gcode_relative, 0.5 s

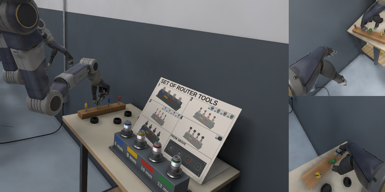R 491 67 85, 0 0 -100, 86 50 0, 33, tips 15 23 125, 23 71 125, 6 71 126, -10 40 66, -22 39 60. L 383 340 219, 0 0 -100, -98 19 0, 96, tips 15 12 123, 21 -106 124, 4 -106 125, -13 -107 122, -28 -104 102. Base. Camera -28 -929 529, 61 72 -34, 78 -61 11

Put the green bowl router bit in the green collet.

T1 G91 G1 X-0.6 Y0.5 Z-17.9 A0.0 B0.0 C0.0 S32.8
